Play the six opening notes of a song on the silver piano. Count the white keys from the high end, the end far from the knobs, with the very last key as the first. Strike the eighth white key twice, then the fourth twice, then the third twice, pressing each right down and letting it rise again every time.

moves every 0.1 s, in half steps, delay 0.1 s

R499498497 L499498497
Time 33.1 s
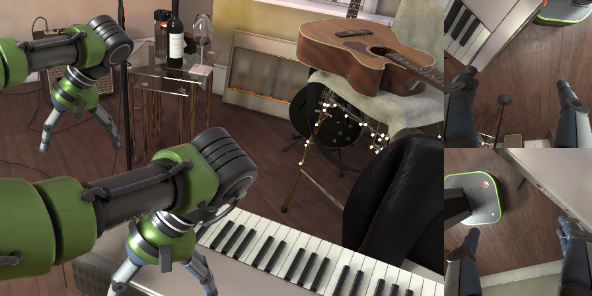C534 R487641364500600500597500525126t500425646i512574647m488574647e445561309 L433641462500600500403500476126t500575645i512426647m488426647e399567399

L510500503504498497500
L527502512507494495500
L553502524515490490500
L579504535519484485500
L605502542524478481500
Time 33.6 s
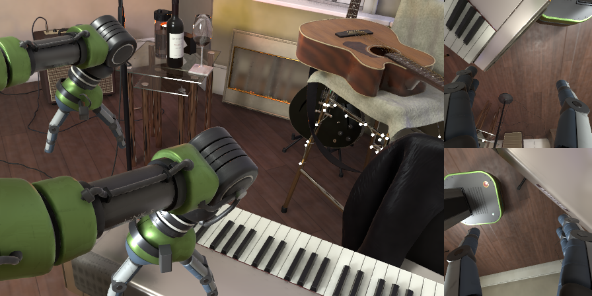C534 R487641364500600500597500525126t500425646i512574647m488574647e445561309 L436641464502600503404503473126t500575645i512426647m488426647e400567400

L621500546526472477500
L631494542527468476500
L636490538526464473500
L636486529522462471500
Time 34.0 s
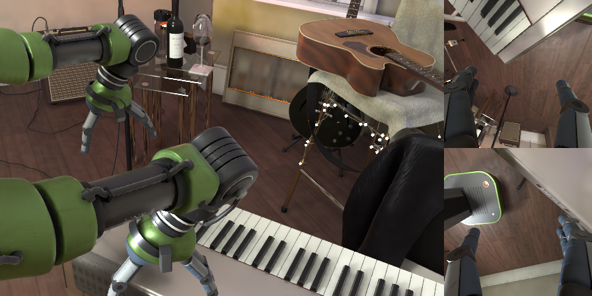C534 R487641364500600500597500525126t500425646i512574647m488574647e445561309 L454642471511598517409517462126t500575645i512426647m488426647e407566406

L635484522519460472500
L634480512515460472500
L630478506512458473500
L627476499510456473500
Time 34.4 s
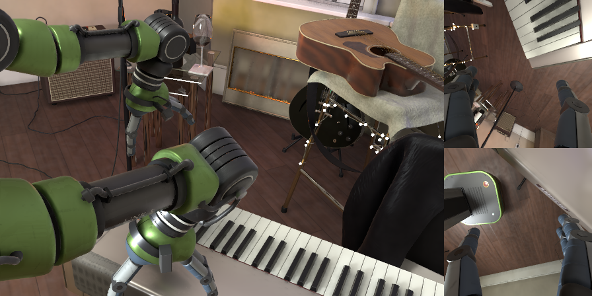C534 R487641364500600500597500525126t500425646i512574647m488574647e445561309 L476640476519593532422534447126t500575645i512426647m488426647e416563411

L622474492505456473500
L617472485501456476500
L607472477501458478500
L593474474499462481500
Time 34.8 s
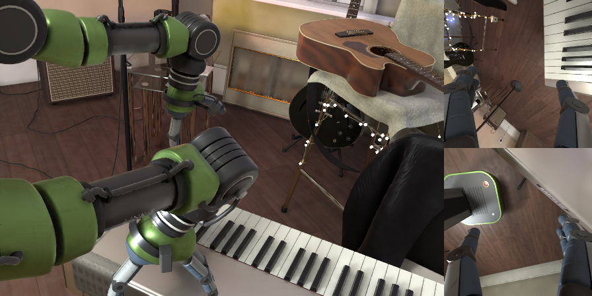C534 R487641364500600500597500525126t500425646i512574647m488574647e445561309 L496636476523588541442546433126t500575645i512426647m488426647e425559415

L579476474498466483500
L562478476496472486500
L550482479497478489500
L533488484497484494500
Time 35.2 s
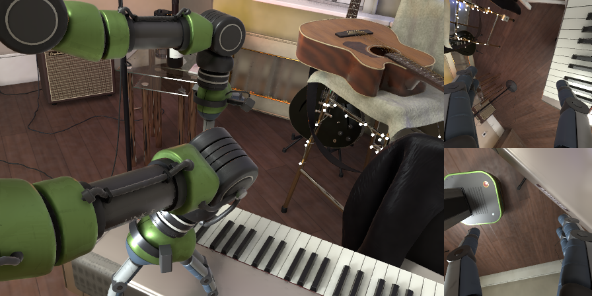C534 R487641364500600500597500525126t500425646i512574647m488574647e445561309 L510633473523587545461550423126t500575645i512426647m488426647e433556416

L523490487498490495500
L511494492497494496500
hold
hold
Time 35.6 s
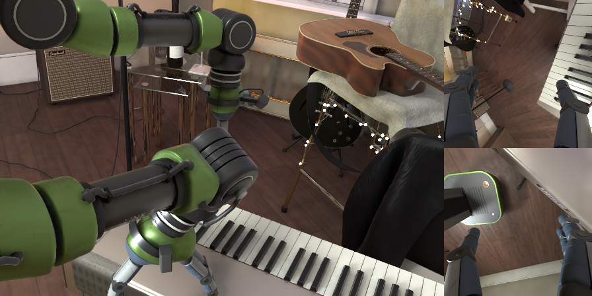C534 R487641364500600500597500525126t500425646i512574647m488574647e445561309 L514631471522586545469550419126t500575645i512426647m488426647e435554416

hold
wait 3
L497494496
hold
hold
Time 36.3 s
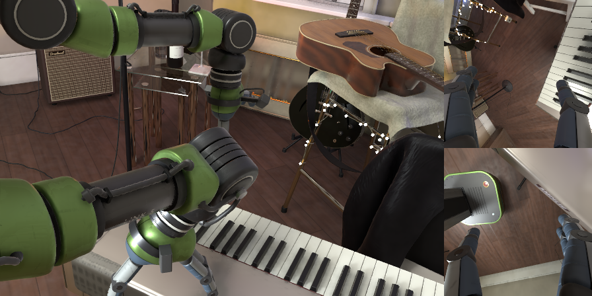C534 R487641364500600500597500525126t500425646i512574647m488574647e445561309 L515631471523587544469550419126t500575645i512426647m488426647e435554416

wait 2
R498500499
R498510499e504508502 L498508499e504508502
R498524499e502524501 L498522499e504522502
R497542496e502542501 L496542498e504540502
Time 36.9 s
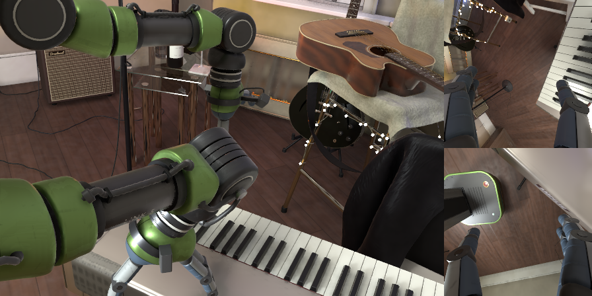C534 R487641364500600500597500525126t500425646i512574647m488574647e445561309 L514631471523587544469550419126t500575645i512426647m488426647e435554416

R499558497e504550502 L499558497e505550503
R499566497e504556505 L499566497e505554503
R499566497e504556505 L499566497e506556501
R498562499e504556502 L499562497e504556502
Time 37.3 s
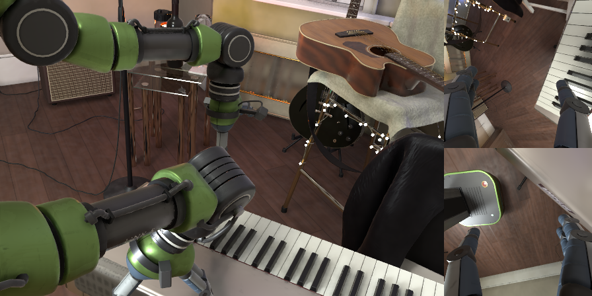C534 R487649364500600500597500525126t500425646i512574647m488574647e445568309 L514639471523587545469550419126t500575645i512426647m488426647e435561416

R498558499e504556502 L499556497e504556502
R498558499e504556502 L499554497e504556502
R499556497e502558501 L498552499e502556501
R499548497e500558500 L498546499e500558500
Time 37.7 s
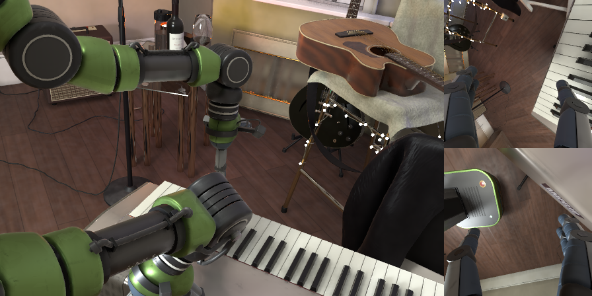C534 R487659364500600500597500525126t500425646i512574647m488574647e446577309 L514649471523587544469550419126t500575645i512426647m488426647e435570417

R499534497e499550497 L498534499e500550500
hold
L497506496
hold
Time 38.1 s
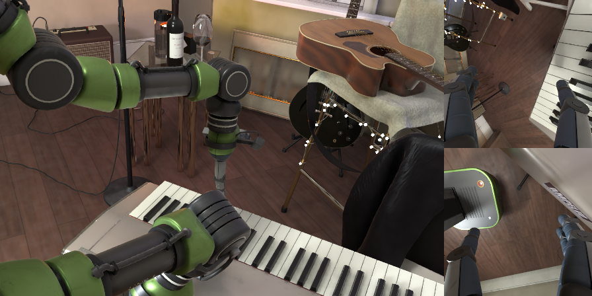C534 R487665364500600500597500525126t500425646i512574647m488574647e445586309 L514656471523587544469550419126t500575645i512426647m488426647e435579416

hold
hold
hold
hold
L506512501
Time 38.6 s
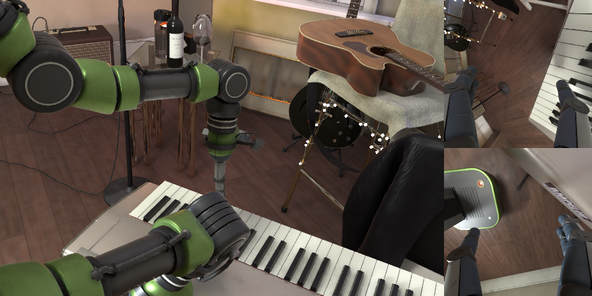C534 R487666364500600500597500525126t500425646i512574647m488574647e445586309 L514656471522587544469550419126t500575645i512426647m488426647e435579416

L514526503
L514534503
L512536502
L504546500
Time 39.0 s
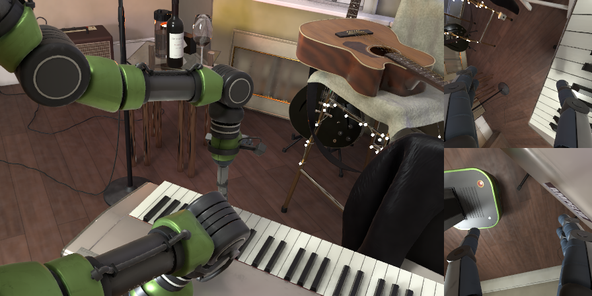C534 R487666364500600500597500525126t500425646i512574647m488574647e445586309 L516660471522587545469550419126t500575645i512426647m488426647e438577418

L503554499
L497548496
L499526497
L497490496
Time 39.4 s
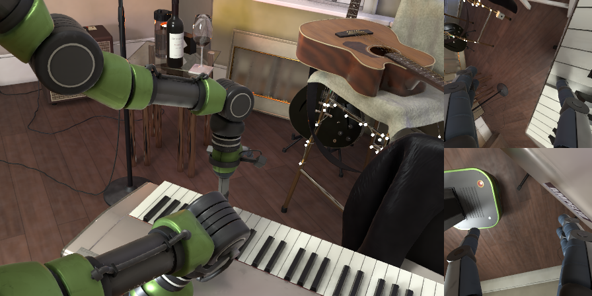C534 R487666364500600500597500525126t500425646i512574647m488574647e445586309 L517667472522587544469550419126t500575645i512426647m488426647e442573420

L496468498
L496460498
hold
L496502498
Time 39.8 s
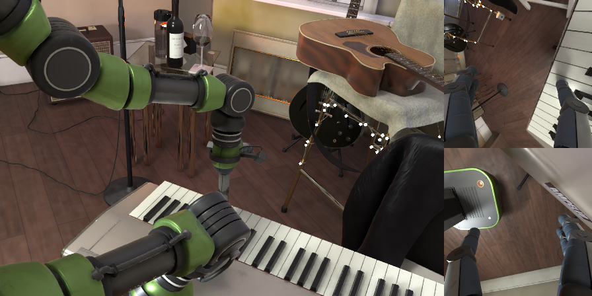C534 R487666364500600500597500525126t500425646i512574647m488574647e445586309 L517664472522587544469549419126t500575646i512426647m488426647e441575420

L498532499
L499540497
L499526497
L499488497
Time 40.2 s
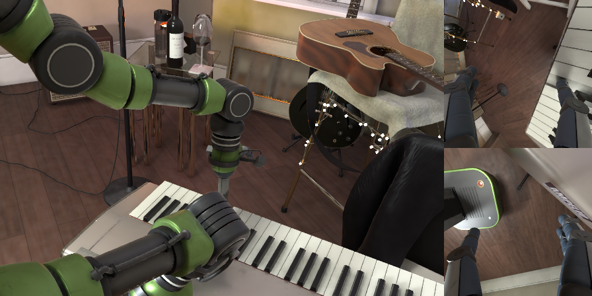C534 R487666364500600500597500525126t500425646i512574647m488574647e445586309 L517667472522587544469549419126t500575646i512426647m488426647e442573420

L493460501
L468450513503498499500
L440454527
L408472542
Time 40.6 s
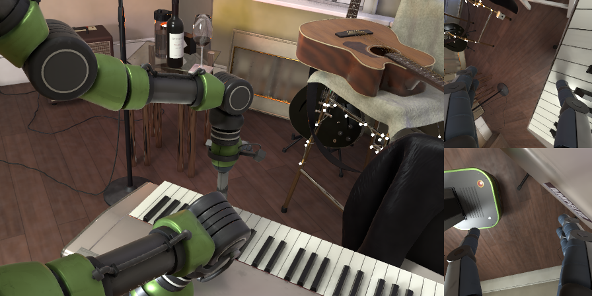C534 R487666364500600500597500525126t500425646i512574647m488574647e445586309 L515663473522587544469549419126t500575646i512426647m488426647e440575419

L394488550
L400500547
L422510536
L452530522
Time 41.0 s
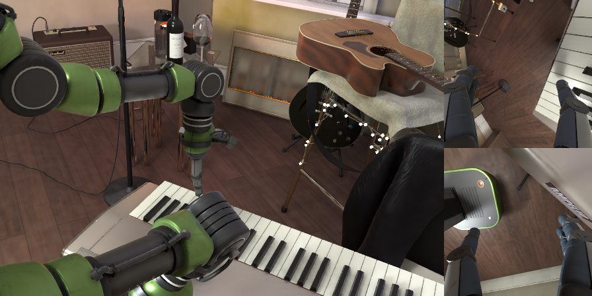C534 R486666364500600500597500525126t500425646i512574647m488574647e445586309 L500661480522587545470550419126t500575646i512426647m488426647e428582417

L475548509
L490548502
L496528498
L498492499
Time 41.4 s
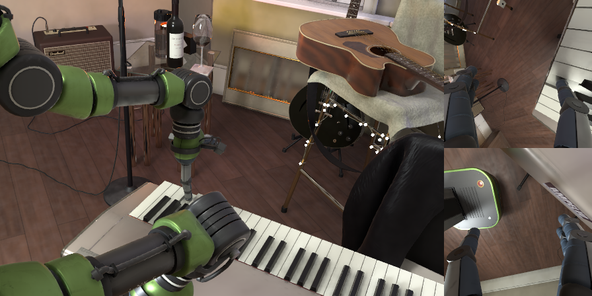C534 R487666364500600500597500525126t500425646i512574647m488574647e445586309 L496667482522587545470550419126t500575645i512426647m488426647e426583418

L497466496
L498460499
hold
L499504497
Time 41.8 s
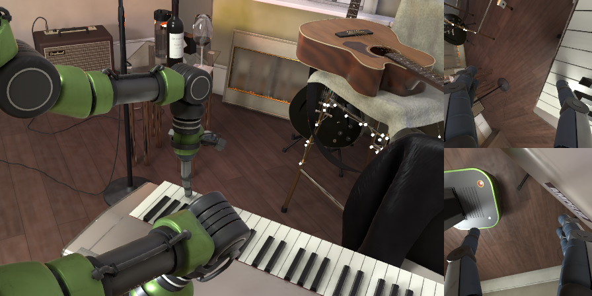C534 R487666364500600500597500525126t500425646i512574647m488574647e445586309 L496664482522587545470550419126t500575646i512426647m488426647e425583418

L497534496
L499540497
hold
L498488499
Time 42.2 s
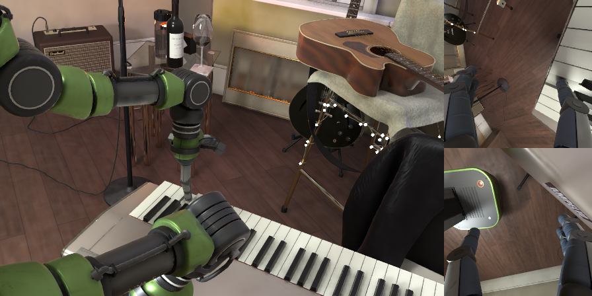C534 R487666364500600500597500525126t500425646i512574647m488574647e445586309 L496667482522587545470550419126t500575645i512426647m488426647e426583418

L494462499
L477454508
L462466516
L462506516
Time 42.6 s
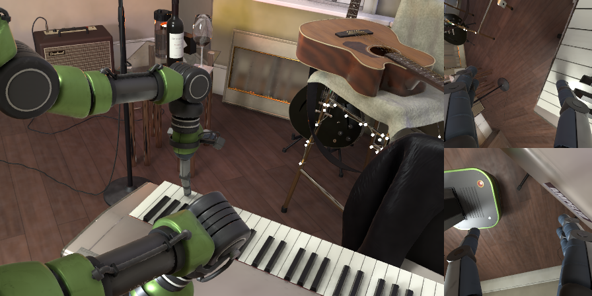C534 R487666364500600500597500525126t500425646i512574647m488574647e445586309 L495663483522587545470550419126t500575646i512426647m488426647e425583418

L474538511
L489544503
hold
L498492499
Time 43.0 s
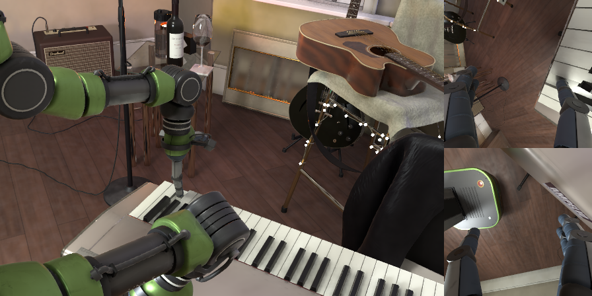C534 R487666364500600500597500525126t500425646i512574647m488574647e445586309 L491667485522587545470550419126t500575645i512426647m488426647e423584418

L497466496
L498460499
hold
L498504499
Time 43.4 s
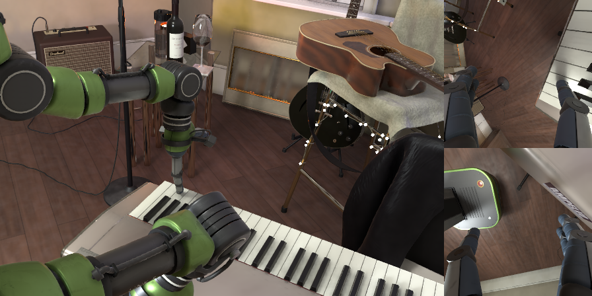C534 R487666364500600500597500525126t500425646i512574647m488574647e445586309 L490664485522587545470550419126t500575646i512426647m488426647e422584417

L499534497
L499540497
hold
L499484497
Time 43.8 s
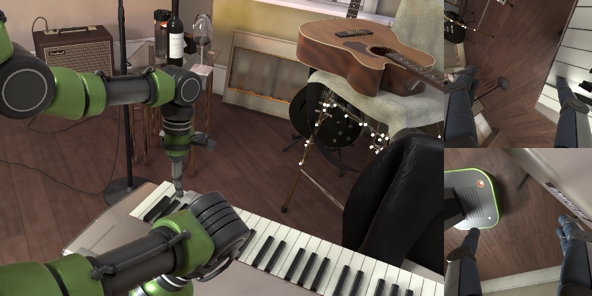C534 R487666364500600500597500525126t500425646i512574647m488574647e445586309 L491667485522587545470550419126t500575646i512426647m488426647e423584418

L497454496
L499450497
hold
hold
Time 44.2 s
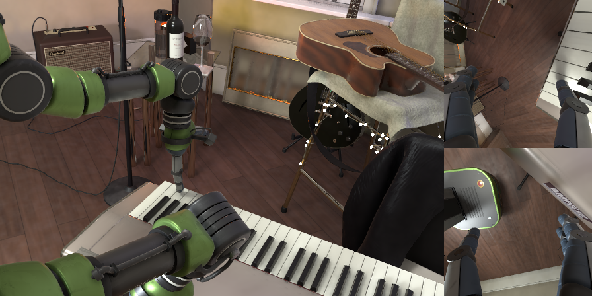C534 R487666364500600500597500525126t500425646i512574647m488574647e445586309 L491662485522587545470550419126t500575646i512426647m488426647e422585417

hold
L498496499
hold
L496494498
L496482495
L493466492
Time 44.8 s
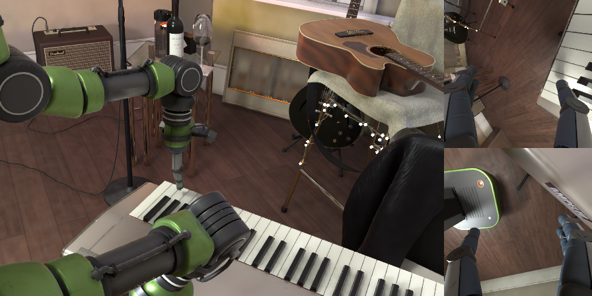C534 R487666364500600500597500525126t500425646i512574647m488574647e445586309 L491661485522587545470550419126t500575646i512426647m488426647e421585417

L485446485
L476428476
L468418467
L462416462
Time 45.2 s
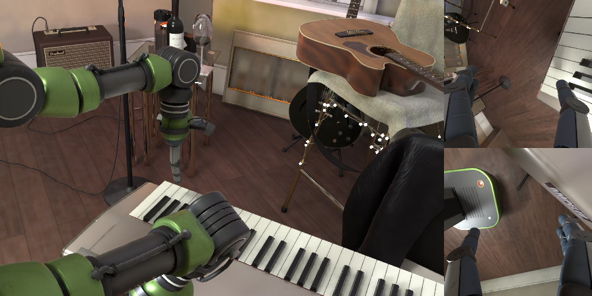C534 R487666364500600500597500525126t500425646i512574647m488574647e445586309 L489655483522587545470550419126t500575646i512426647m488426647e418586414

L464428465
L470446471
L483466482
hold
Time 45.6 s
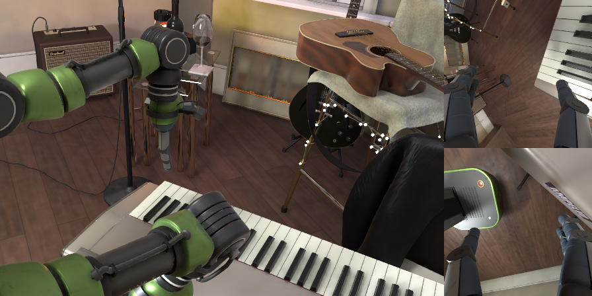C534 R487666364500600500597500525126t500425646i512574647m488574647e445586309 L484643478522586545470550419126t500575646i512426647m488426647e413589409

L496492495
hold
hold
hold
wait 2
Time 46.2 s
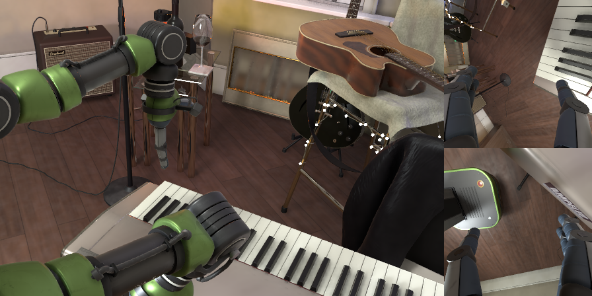C534 R487666364500600500597500525126t500425646i512574647m488574647e445586309 L482641477522587545470550419126t500575646i512426647m488426647e412590408

hold
hold
hold
hold
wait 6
